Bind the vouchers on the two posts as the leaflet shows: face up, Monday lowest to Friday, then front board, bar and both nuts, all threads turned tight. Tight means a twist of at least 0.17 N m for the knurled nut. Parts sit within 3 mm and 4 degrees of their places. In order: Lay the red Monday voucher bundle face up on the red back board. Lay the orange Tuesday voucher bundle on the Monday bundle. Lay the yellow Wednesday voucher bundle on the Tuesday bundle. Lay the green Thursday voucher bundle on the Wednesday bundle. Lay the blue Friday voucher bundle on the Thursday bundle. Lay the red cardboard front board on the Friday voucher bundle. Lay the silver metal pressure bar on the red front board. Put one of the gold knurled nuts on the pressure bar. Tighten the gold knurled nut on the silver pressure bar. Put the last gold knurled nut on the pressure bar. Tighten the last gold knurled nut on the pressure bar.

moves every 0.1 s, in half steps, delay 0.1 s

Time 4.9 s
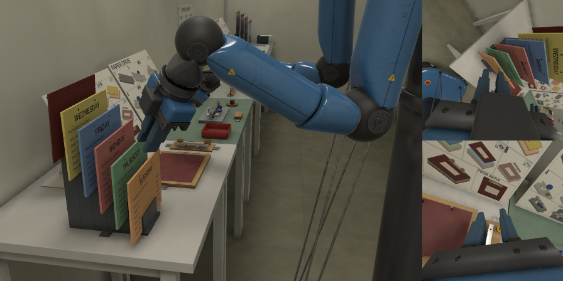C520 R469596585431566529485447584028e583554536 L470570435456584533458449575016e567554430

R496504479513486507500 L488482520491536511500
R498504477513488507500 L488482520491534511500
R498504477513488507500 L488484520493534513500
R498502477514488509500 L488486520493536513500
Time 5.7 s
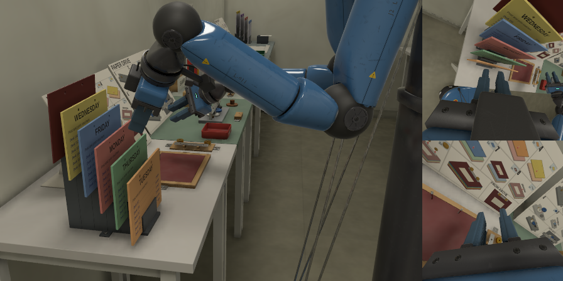C520 R468597575419552527477430568028e590553534 L465563444462581545512456589016e558552429

R502504473514488509500 L488486520493536513500
R503502475514488509500 L488488520493534513500
R503502475513488507500 L487486518491534514500
R505504473513488507500 L488488517493536513500
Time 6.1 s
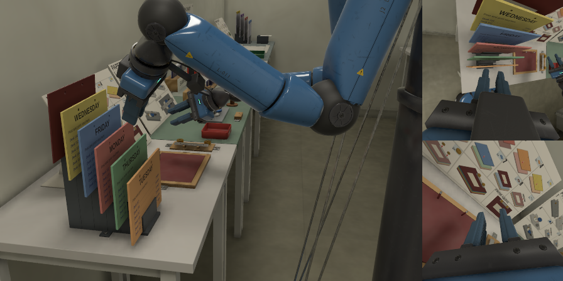C520 R469598569414544524476422558028e594553534 L462560448467581549540465585016e552551428

R505504473514488509500 L488488517493536513500
R505504473514488509500 L488490517493534513500
R506504472514488509500 L487490518493534513500
R509504472514488509500 L486490517494534514500
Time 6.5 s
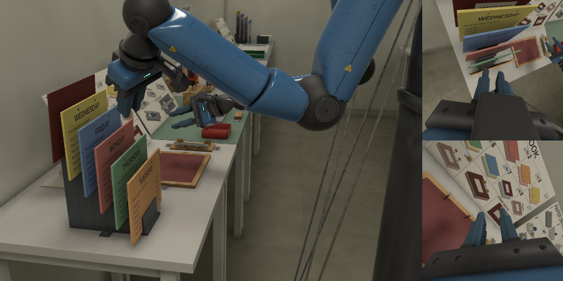C520 R470599564409536521477415547028e597552534 L459558452473581553564474572016e546548428

R509504472514488509500 L486490517493534515500
R509504472513490507500 L487492515491534514500
R510504470513490507500 L488494517493536513500
R512506469514490509500 L484494518493536513500
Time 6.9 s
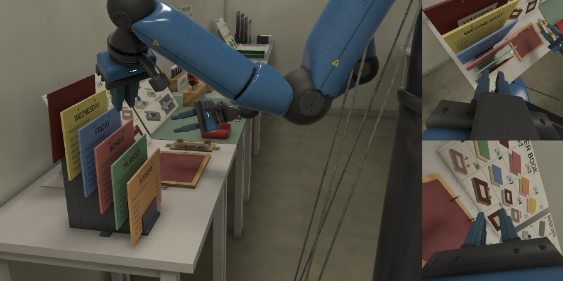C520 R472600558406529517478409536028e599551535 L456556456479581554583486554016e540546429

R512506469515490507500 L484496518493534513500
R512506469515490507500 L486498517493534513500
R513506471514490509500 L486498517493534513500
R515506472514490509500 L484498518493536513500
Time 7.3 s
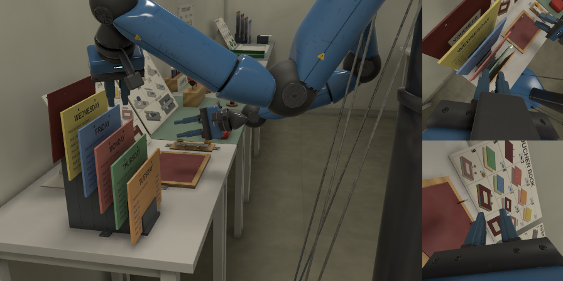C520 R475601551403522512482405524028e601551536 L453556460486582555595497530016e534543430

R515506469515490507500 L483500520493536513500
R516506471517490509500 L484504518493534513500
R516506471515490507500 L484504518493534513500
R516508473514492506500 L484504518494532511500
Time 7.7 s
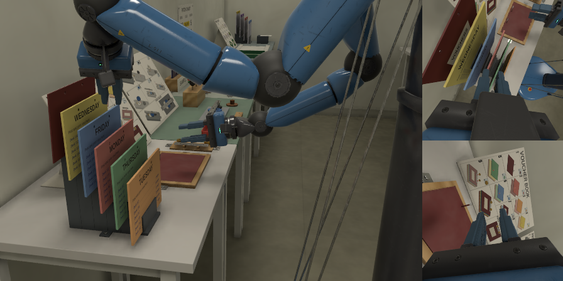C520 R478603545401514507487401511028e603550538 L449556464493584553600507503016e527539432

R513506476513494507500 L487504515494528508500
R512504483510494504500 L491504511496520507500
R507502490506496503500 L496502507497512506500
L497500503497506503500
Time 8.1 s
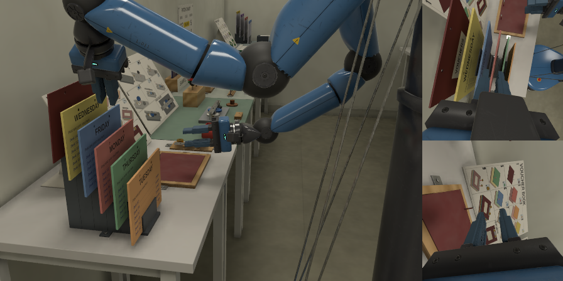C520 R481604541401510504490401502028e603550540 L446557467497586551598513484016e523535434

R501500496
hold
hold
L503508503500500497500
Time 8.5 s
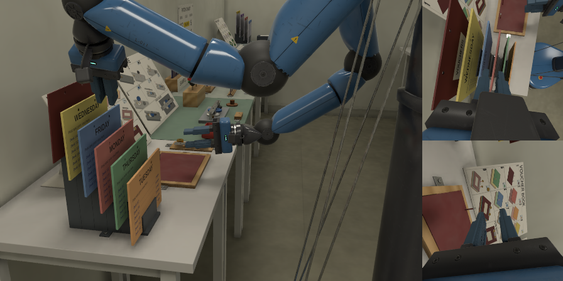C520 R481604540400509503491400501028e603550540 L446557467497587550597513482016e522535434

L506518506500500494500
L508530511502500490500
L508542517502500487500
L504552521500500486500
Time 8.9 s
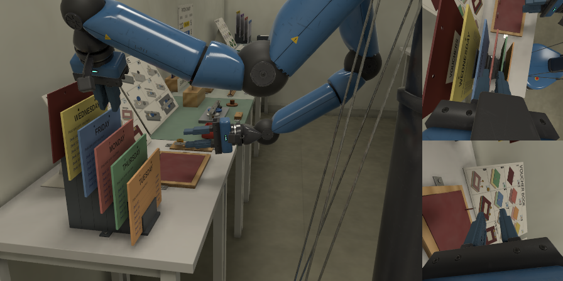C520 R481604540401509503491400501028e603550540 L447562469502586551598508482016e522535435

L500554525500500489500
L498552527500500492500
L498548527
R500498500 L500540525
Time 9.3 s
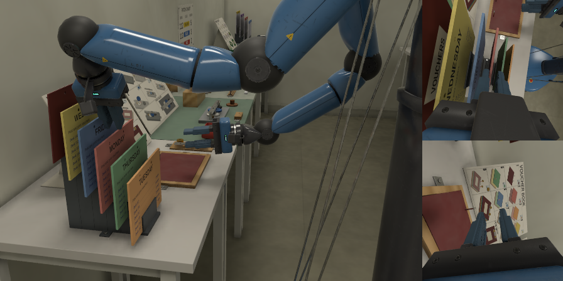C520 R481604540401510503491400501028e603550540 L447574474510586551598500481016e521534437

L504534521
L504524513
L503514509
L501506504
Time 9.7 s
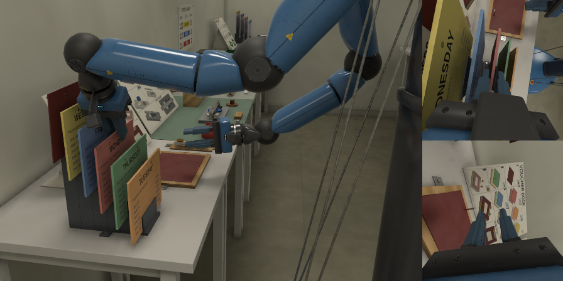C520 R481604540401509503491400501028e603550540 L448581478510586551598500482016e521534439

hold
hold
L499498499500498500484
hold
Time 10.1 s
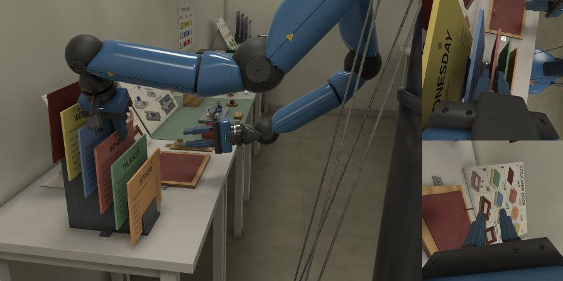C520 R481604540401509503491400501028e603550540 L448581479509586551598500482016e522534439

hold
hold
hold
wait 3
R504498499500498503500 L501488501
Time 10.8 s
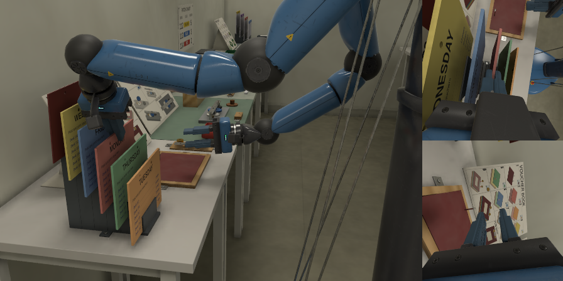C520 R481604540401509503491400501028e603550540 L448581479509586551598500482005e522534439

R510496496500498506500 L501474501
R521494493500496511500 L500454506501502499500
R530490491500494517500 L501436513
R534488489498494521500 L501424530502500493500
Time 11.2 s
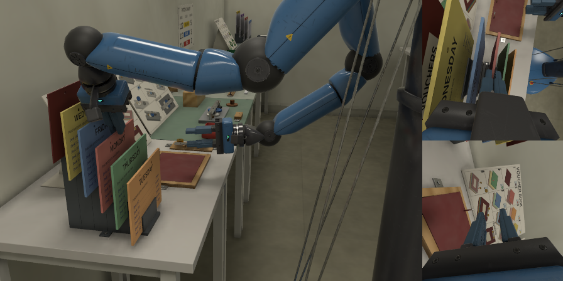C520 R483603539400505502495400501028e604550540 L448576479509585551598500482006e521534439

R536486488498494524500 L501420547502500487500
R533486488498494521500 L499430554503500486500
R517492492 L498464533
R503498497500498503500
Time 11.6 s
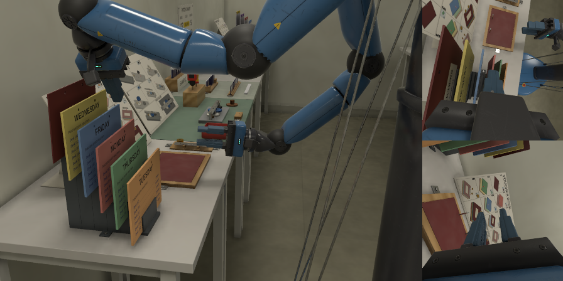C520 R491601537401489497511401503028e605550540 L448560488515584552598493482000e515528443

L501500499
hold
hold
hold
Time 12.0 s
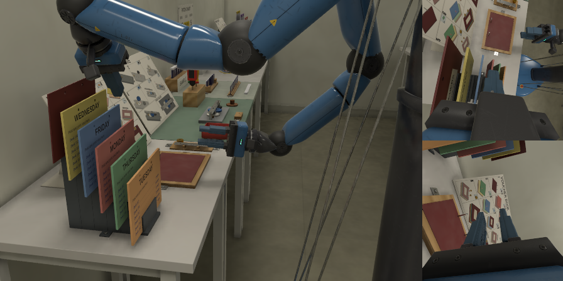C520 R491600536401488496512401503028e605550540 L447558489516583553598492482000e515527444

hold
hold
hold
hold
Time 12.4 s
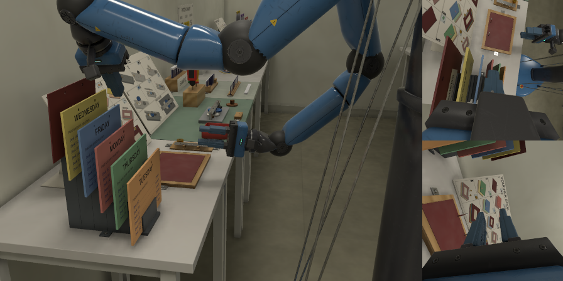C520 R491601537401488496512401503028e605550540 L447558489516583553598492482000e515527444

L503506489499500501516
L505514476
L503526458499500504500
L502536445498502507500
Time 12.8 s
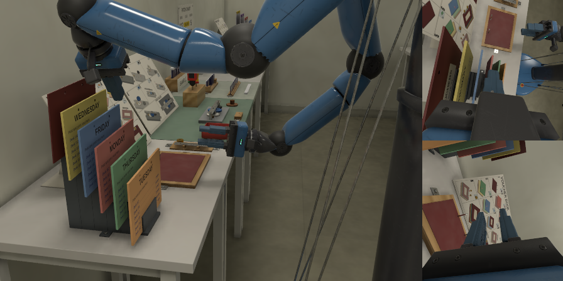C520 R491600537401488496512401503028e605550540 L448561486515584552598493482000e516528443

L499546445498502510500
L495550457497500508500
L496550482497500506500
L496548504
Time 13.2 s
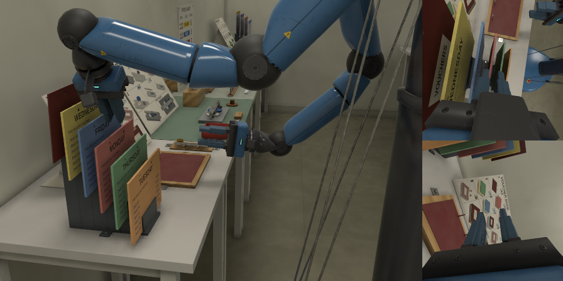C520 R491600536401488496512401503028e605550540 L448571475511586551598499482016e520533438

L500542517
L503534520
L504526516
L503516509
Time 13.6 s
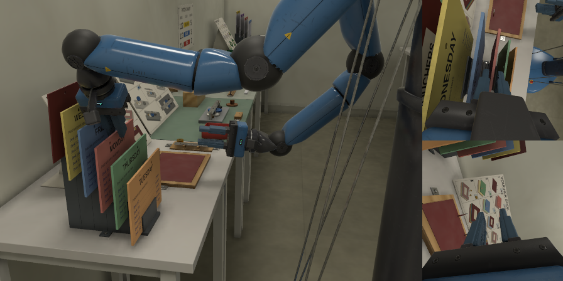C520 R491601537401488496512401503028e605550540 L448580479510586550598499481016e521533439

hold
L500500500
L500500500501498501484
hold
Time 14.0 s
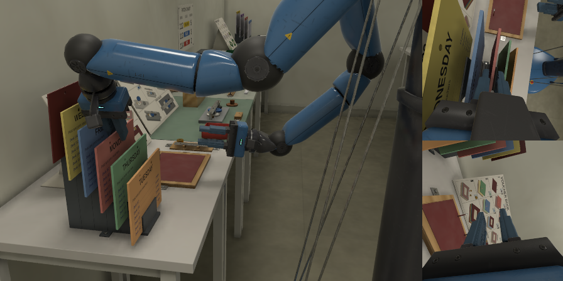C520 R491600536401488496512401503028e605550540 L448581479510586550598499482016e521534439

L500498500500500500500
hold
hold
hold
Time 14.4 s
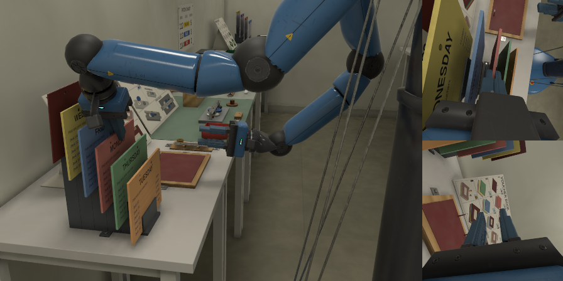C520 R491600536401488496512401503028e605550540 L448581479510586551598500482005e521534439

hold
L500494500
L500486500
L500478500
L500474500
L500476500
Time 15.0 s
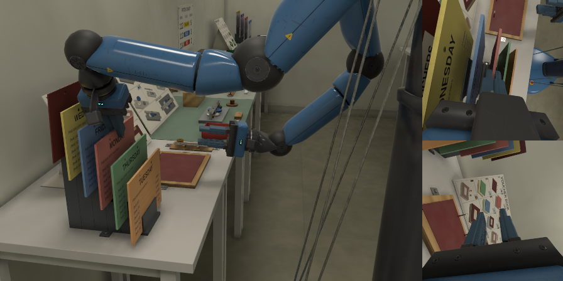C520 R491600536401488496512401503028e605550540 L448579479510586551598500482005e521534439

L500484500
L503492500
hold
L500498500
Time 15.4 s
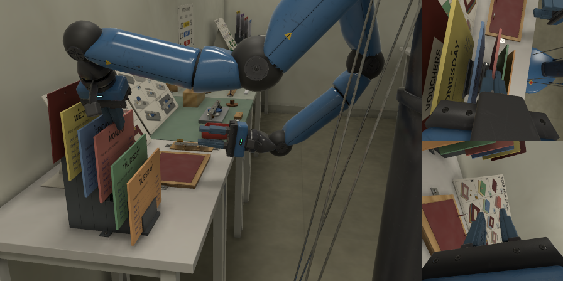C520 R491600536401488496512401503028e605550540 L448575479510586551598500482005e521534439

hold
hold
R504498499500500503500 L501488501
R509496497500498506500 L501474504
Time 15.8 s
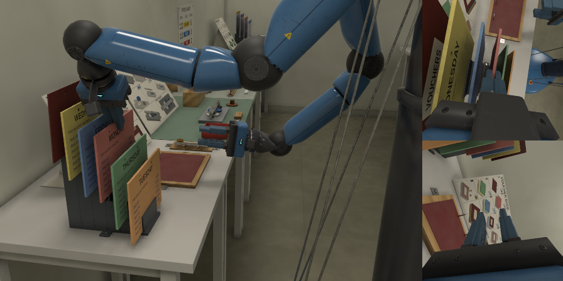C520 R491600536401488496512401503028e605550540 L448575479510586551598500482005e521534439

R514494495498498507500 L501454518500500497500
R520492495500496511500 L501436533500500494500
R524492493500496514500 L501424552502500490500
R526490492498496516500 L500422569503498486500
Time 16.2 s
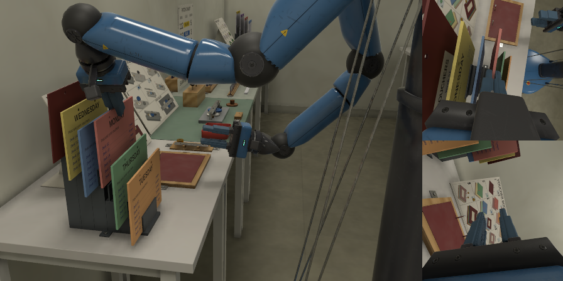C520 R494599535402482494518402503028e605550540 L448566483511586551598498482005e519531441

R527490491498494516500 L500428578505492482500
R527490491500494517500 L502438582505488479500
R527490491500496517500 L510456579505484473500
R527490491498496516500 L517476575503482469500
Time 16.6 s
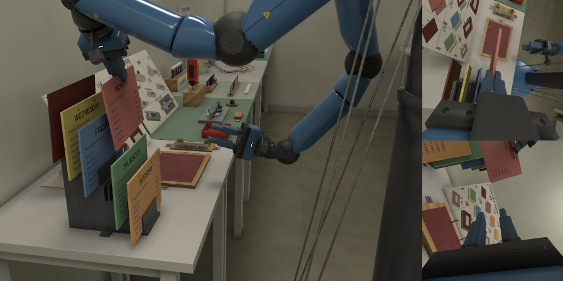C520 R500597534405470491529405505028e603550540 L448550500520582554598485487005e511522449

R527490491498494516500 L529504564503484466500
R528490489500494517500 L536524554503486466500
R528490489500496517500 L547540546502488465500
R527490491498494516500 L555550539501488463500
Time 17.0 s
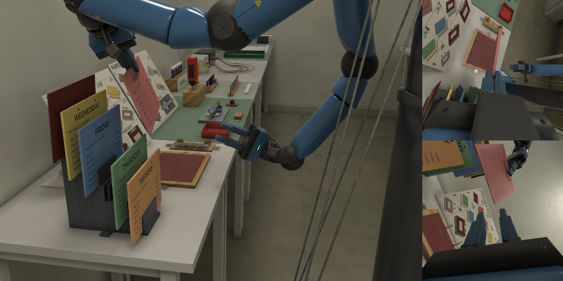C520 R506595532410459488540409507028e601551541 L454550514533574559592461498005e510518455

R523490492500494514500 L560554533501490463500
R517488492501496513500 L560554531501492463500
R509486492498498510500 L560550528499494462500
R497488494498498507500 L558544525498494463500
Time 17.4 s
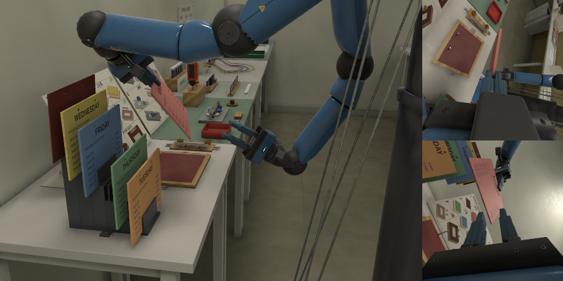C520 R511593530415450485550414509028e598552541 L466562522547563562577437505005e513521457

R487488496 L548536518498494466500
R482486495 L539530512498496469500
R480486494 L528520509498498477500
R480486497 L518510505499498487500
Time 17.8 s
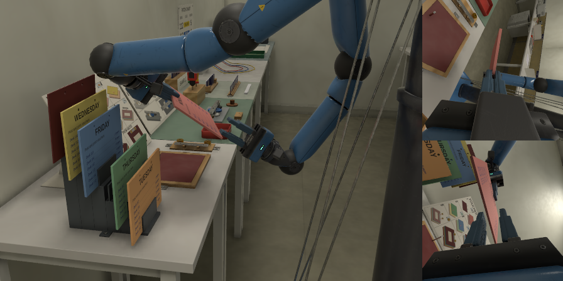C520 R509590528417447484552415510028e597552542 L477571527560549563558419508005e513520460

R480486497 L508504500499498493500
R485488496500500500472
R489492497 L500498500
R493496498
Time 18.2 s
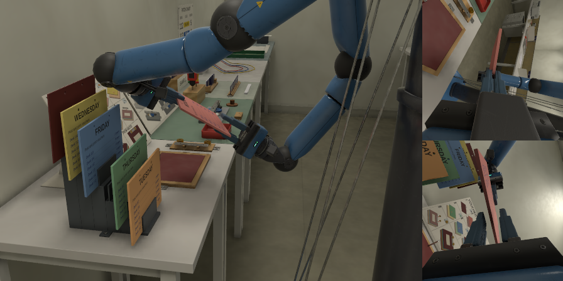C520 R505588528417447485552415510028e597552542 L479572527562546564552415510005e512519460

R497498500
hold
hold
hold
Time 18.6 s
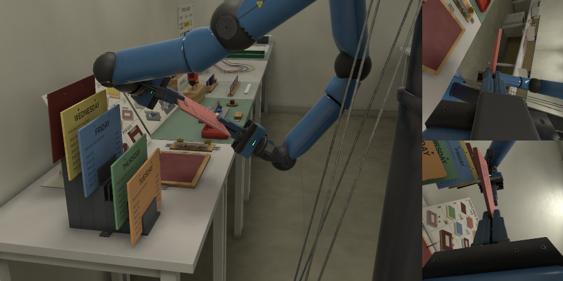C520 R504587528417447484552415510005e597552542 L479572528562546564552415510005e512519460

hold
hold
L500500500500500500511
hold
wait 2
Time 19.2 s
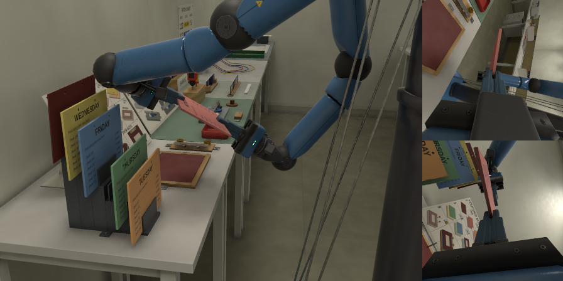C520 R504587528417447484552415510005e597552542 L479572528562545564552415510005e512518461

hold
hold
L496496496
L489492489
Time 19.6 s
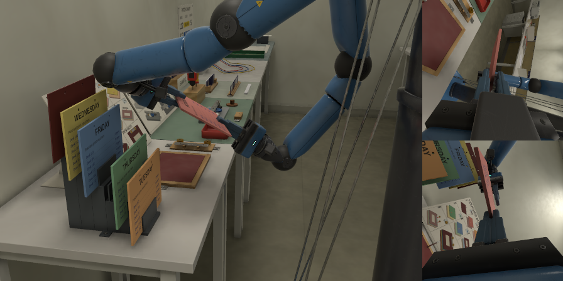C520 R504587528417447484552415510005e597552542 L479572528562546564552415510016e512518461

L482488479500502503500
R503502500 L478486469501504507500
R506508503501502499500 L478492460500506514500
R507512507500504494500 L485502456498508521500
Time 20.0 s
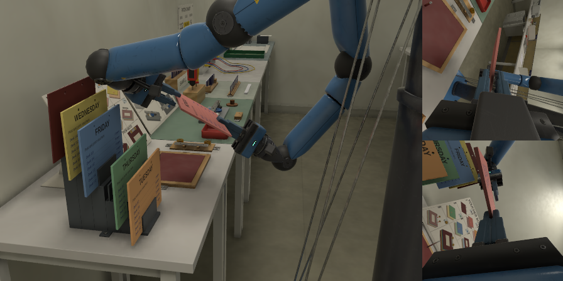C520 R504587528417447484552415510005e597552542 L476570523562547563554416509016e510517459

R503518514499506490500 L491510453501510527500
R495524518500508486500 L495518449502512531500
R488528522500510480500 L497522442501512535500
R483530525499512479500 L494524436501512535500
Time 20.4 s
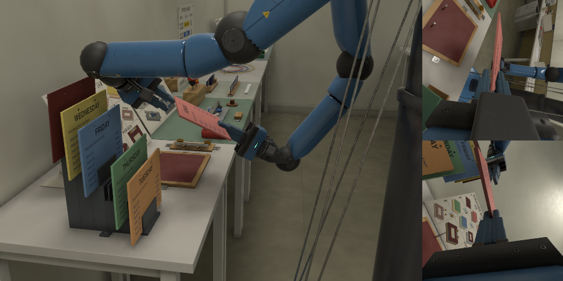C520 R504592530412454488546411507005e599552542 L473572513556558559570429504016e515525453

R483532525499512479500 L491522431501512535500
R483532525500512477500 L487520426501510535500
R481534527500512477500 L486520425504510535500
R483532528500514477500 L483520425504510535500
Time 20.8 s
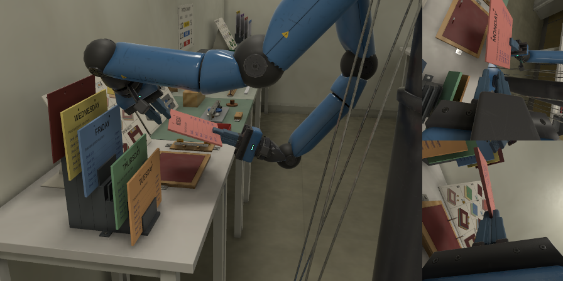C520 R500599536405469496530405504005e601551541 L471577498542572555587451497016e524535446

R484532527500514477500 L480520425501510535500
R485532525500512477500 L479520426498510535500
R484534527500512477500 L478522432498512535500
R484532527500512477500 L478522437499512534500
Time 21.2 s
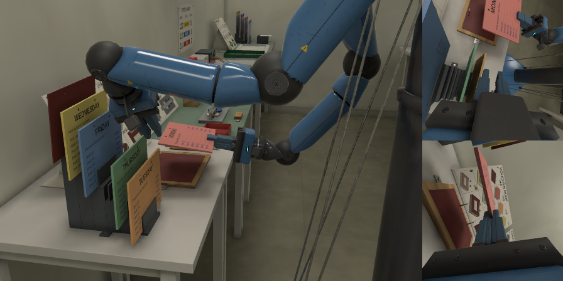C520 R496606542401487506514401502005e603550541 L467582481526581553597476490016e531541438

R485530525499512479500 L481524452498508530500
R487528524500512480500 L485528470498506521500
R490522518500508483500 L492526489498504513500
R493514513500506489500 L496520501498502507500
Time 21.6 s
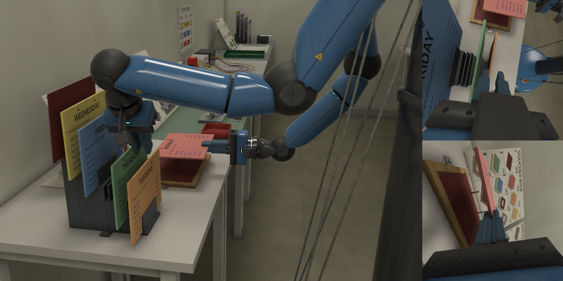C520 R493613547401503515497400501005e603550540 L463587470511585551598497483016e535544435

R496508507500504494500 L500514506
hold
hold
hold
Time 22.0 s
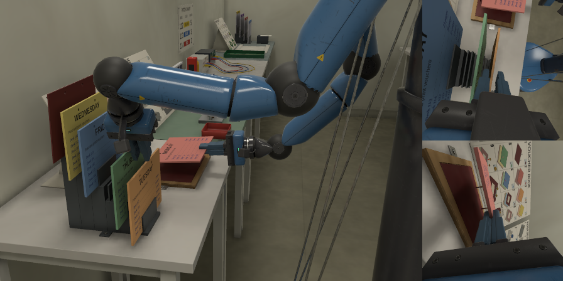C520 R492616549402509517491400501005e602551540 L462590471509586551598500482016e536544435

hold
R496500501 L501504501
R489500503 L503510506
R480502505 L503518511
R473504507 L504526516
R474506505 L505530517
